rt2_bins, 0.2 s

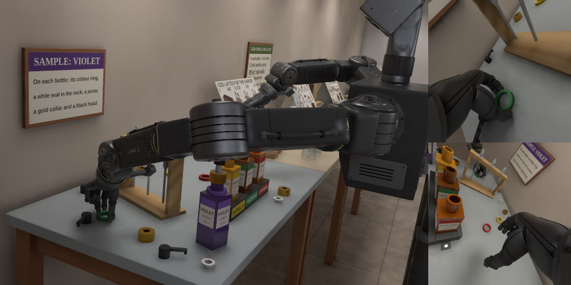R 461 -196 972, 0 0 -100, 76 65 -1, 62, tips 12 2 105, 17 76 105, 3 77 106, -10 77 102, -23 75 92. L 611 307 812, 0 0 -100, -87 49 0, 40, tips 12 -12 105, 20 -64 106, 5 -64 105, -8 -34 56, -17 -33 50. Base. Camera -18 1077 1249, 41 -88 -24, -89 -44 9

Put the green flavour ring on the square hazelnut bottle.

0 128 128 128 128 128 128 57 128 128 128 128 128 128 128 128 128 128 128 128 128 128 128 128 128 128 128 128 128 176 129 123 127 128 127 127 128 128 127 128 128 126 128 128 127 128 128 128
